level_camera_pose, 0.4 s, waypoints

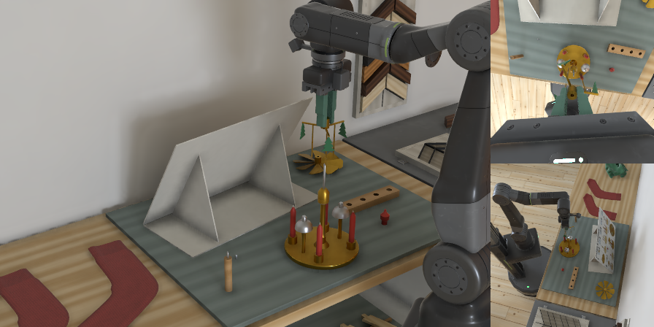R 164 651 1540, 0 100 -1, 65 1 76, 16. Camera 1806, 0 44 90, 100 1 0
R541663635500600499565501576016

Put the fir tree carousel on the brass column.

R542682636500600500565500576000
